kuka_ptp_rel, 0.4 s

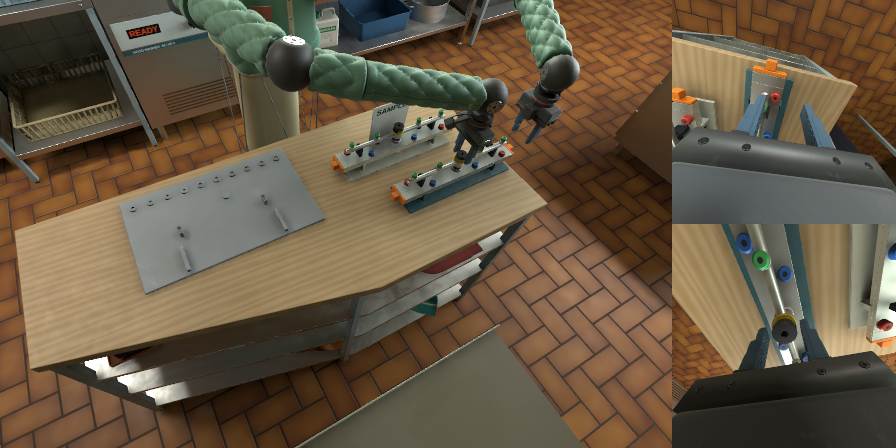R joints 97 -15 -102 63 102 -80 -19, 744 414 120, 0 0 -100, -100 -10 0, 44. L joints 107 73 -110 95 94 -86 -60, 744 613 149, 0 0 -100, 99 16 0, 49. Torso joints 630. Base. Camera 1357 -246 938, -50 22 -84, 33 94 5

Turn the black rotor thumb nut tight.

R: PTP_REL {A1 -0.81, A2 0.14, A3 1.45, A4 -0.10, A5 -1.43, A6 -1.18, A7 -45.02}
L: PTP_REL {A1 0.13, A2 0.00, A3 0.06, A4 -0.01, A5 0.05, A6 -0.18, A7 -0.01}
SET_torso({t1 -2.1})
